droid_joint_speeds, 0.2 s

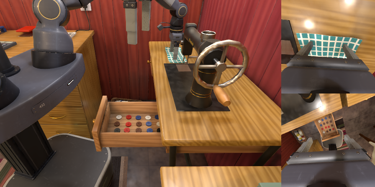R joints -46 39 -12 78 -9 75 40, 443 48 1018, 0 0 -100, 0 -100 0, 110. L joints 31 51 -13 62 -7 55 -19, 498 550 773, 0 0 -100, -27 96 0, 104. Torso joints 469. Camera 559 -362 1130, -22 78 -58, 96 27 0

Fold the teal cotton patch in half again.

[0.00, 0.00, 0.00, -0.01, 0.00, 0.00, 0.00, 0.00, 0.06, -0.02, 0.07, 0.02, -0.07, -0.01, -0.31, 0.06, -0.001]
